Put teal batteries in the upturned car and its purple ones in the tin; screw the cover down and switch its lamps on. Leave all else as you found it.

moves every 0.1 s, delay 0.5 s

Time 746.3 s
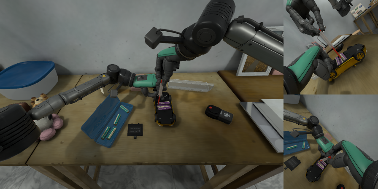C542 R515560335494600501471498596003t514538624i524555625m506556625r490543556l478542551e596541271 L519591345558581492420559511000t521456580i517451625m506456575r490460566l478461560e423558289 E505525

hold
hold
R498503500501500499500
R497506500502500497500t503511496
R497505500
hold
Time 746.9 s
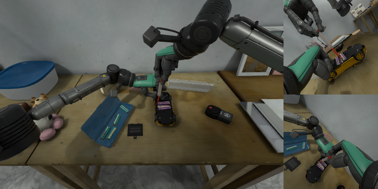C542 R515560336494600500471499596003t514538624i524555625m506556625r490543556l478542551e595541272 L519591345558581492420559511000t521456580i517450625m506456575r490460566l478461560e423558288 E505525

hold
hold
R496501500500500496500
R492502501500500493500
R489502501500500491500e484490511
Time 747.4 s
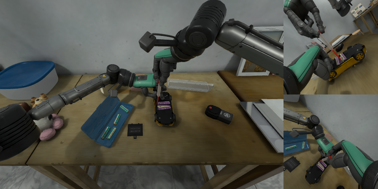C542 R514561336497600502471497596003t515538624i524555625m506556625r490543556l478542551e594541273 L519591345558581492420559511000t521456580i517450625m506456575r490460566l478461560e423558289 E505525

R490503501499500491500e484489510
R490502500500500491500
R490501500500500492500
R489501500500500492500
R489501501500500491500
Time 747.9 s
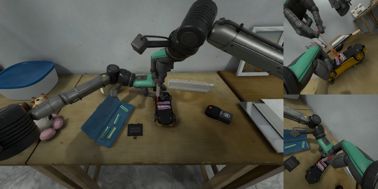C542 R512562336503600501471499596002t515538624i524555625m506556625r490543556l478542551e592540274 L519591345558581492420559511000t521456580i517450625m506456575r490460566l478461560e423558289 E505525

R490501501500500491500
R490501500500500491500
R490501500500500492500
R489500500500500492500
R490500500500500492500
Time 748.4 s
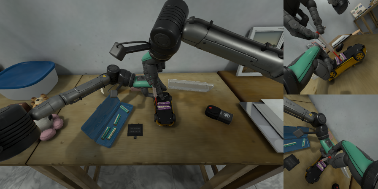C542 R507562336517598501472504596003t515538624i524555625m506556625r490543556l478542551e583536279 L519591345558581492420559511000t521456580i517450625m506456575r490460566l478461560e423558289 E505525

R490501500500500492500
R490501501500500492500
R490501501500500492500
R490502501500500492500t501511497
R490502500500500492500
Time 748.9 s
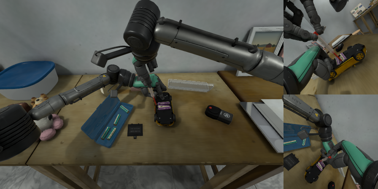C542 R503563336532595500473509596003t515538624i524555625m506556625r490543556l478542551e574532283 L519591345558581492420559511000t521456580i517450625m506456575r490460566l478461560e423558289 E505525

R491500500500500493500
R493498500500500494500
R495495500
R497493500
R499494500
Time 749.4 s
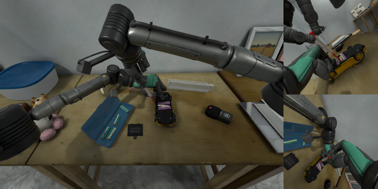C542 R498563337545589500474513596003t515538624i524555625m506556625r490543556l478542551e564529285 L519591345558581492420559511000t521456580i517449625m506456575r490460566l478461560e423558289 E505525

Li499496500
hold
hold
R505492500500500504500
R511485500500500509500
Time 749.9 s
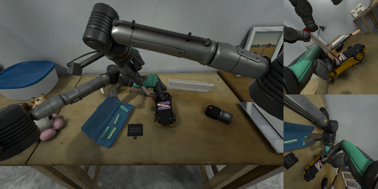C542 R495561337551586499475515596003t515538625i524555625m506556625r490543556l478542551e557527286 L519591345558581492420559511000t521456580i517449625m506456575r490460566l478461560e423558289 E505525

R521481499501500514500e537499495 Li499497500
R530483497501500518500
R538485495500500521500
R543487494500500523500
R545487492500500522500
R545488490500499520500
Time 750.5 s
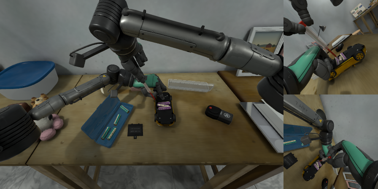C542 R498557337544590500474513596003t515538625i524555625m506556625r490543556l478542551e561527285 L519591345559581492420559511000t521456580i517449625m506456575r490460566l478461560e423558289 E505525

R542492484499497512500
R541496478499495505500e541505467
R539498474499494501500
R540498474499494500500
R540498474499494499500
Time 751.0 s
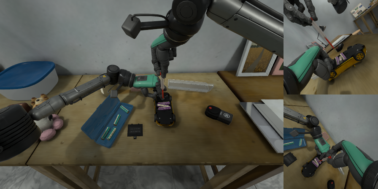C542 R516551334509600502471501596003t515538625i524555625m506556625r490543556l478542551e588533277 L519591345558581492420559511000t521456580i517450625m506456575r490460566l478461560e423558289 E505525

R540498474499494499500
R540498474499494500500
R538498476499494500500
R525499484
hold
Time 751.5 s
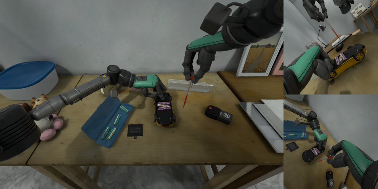C542 R536549322501600502463498593003t515538625i524555625m506556625r490543556l478542551e609537259 L519591345558581492420559511000t521456580i517450625m506456575r490460566l478461560e423558289 E505525

hold
hold
Li499496500
L501499499
L500495500
